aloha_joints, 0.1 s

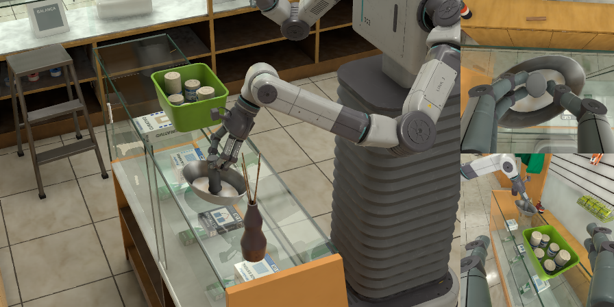R joints 19 33 19 121 -92 85 -136, 461 -229 303, 53 78 -34, 85 -45 28, 126, tips 0 -75 146, 12 74 147, -12 74 147. L joints 49 32 -27 86 -146 84 -70, 698 249 92, 57 -1 -82, -1 -100 0, 21, tips 0 19 145, 12 -19 147, -12 -19 146. Torso joints 364. Camera 1164 1638 1109, -28 -78 -56, -93 37 -4
[0.853, 0.553, -0.472, 1.498, -2.541, 1.468, -1.228, 0.17, 0.000, 0.019, 0.145, 0.012, -0.019, 0.147, -0.012, -0.019, 0.146, 0.325, 0.568, 0.330, 2.114, -1.600, 1.486, -2.370, 1.00, 0.000, -0.075, 0.146, 0.012, 0.074, 0.147, -0.012, 0.074, 0.147, 0.364]

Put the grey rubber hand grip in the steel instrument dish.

[0.852, 0.553, -0.472, 1.497, -2.540, 1.467, -1.228, 0.20, 0.000, 0.022, 0.145, 0.012, -0.021, 0.147, -0.012, -0.022, 0.147, 0.326, 0.568, 0.330, 2.114, -1.600, 1.486, -2.370, 1.00, 0.000, -0.075, 0.146, 0.012, 0.074, 0.147, -0.012, 0.074, 0.147, 0.364]
